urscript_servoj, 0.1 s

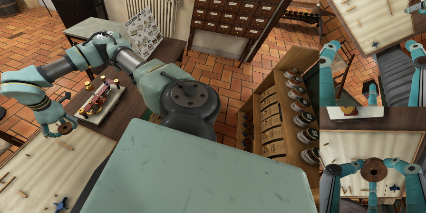R joints 84 39 -92 97 -125 98 62, 521 -190 150, 2 5 -100, -83 55 1, 46, tips 0 -28 146, 28 16 146, -29 17 146. L joints 110 22 -91 92 -107 113 -56, 490 56 370, -1 -6 -100, 1 -100 6, 142, tips 0 79 147, 68 -40 147, -68 -40 147. Torso joints 387. Base. Head -71 53. Camera 51 -72 653, 19 -57 -80, -95 -33 0
servoj([1.4622, 0.6722, -1.6058, 1.6931, -2.1856, 1.7132, 1.0857]) # right
rq_move(172) # right
set_thumb([0.000, -0.028, 0.146]) # right
set_index([0.028, 0.016, 0.146]) # right
set_middle([-0.029, 0.017, 0.146]) # right
servoj([1.9252, 0.3763, -1.5951, 1.6001, -1.8590, 1.9736, -0.9697]) # left
rq_move(0) # left
set_thumb([0.000, 0.079, 0.147]) # left
set_index([0.068, -0.040, 0.147]) # left
set_middle([-0.068, -0.040, 0.147]) # left
set_torso([0.387])
set_base([0.000, 0.000, 0.0000])
set_head([-1.2390, 0.9249])

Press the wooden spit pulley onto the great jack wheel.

servoj([1.3747, 0.7229, -1.4586, 1.7360, -2.0947, 1.5416, 1.0400]) # right
rq_move(199) # right
set_thumb([0.000, -0.012, 0.140]) # right
set_index([0.007, 0.004, 0.137]) # right
set_middle([-0.008, 0.005, 0.137]) # right
servoj([1.7470, 0.5261, -1.4505, 1.6124, -1.7768, 1.8083, -0.9383]) # left
rq_move(38) # left
set_thumb([0.000, 0.068, 0.147]) # left
set_index([0.059, -0.033, 0.147]) # left
set_middle([-0.059, -0.033, 0.147]) # left
set_base([0.000, 0.000, -0.0001])
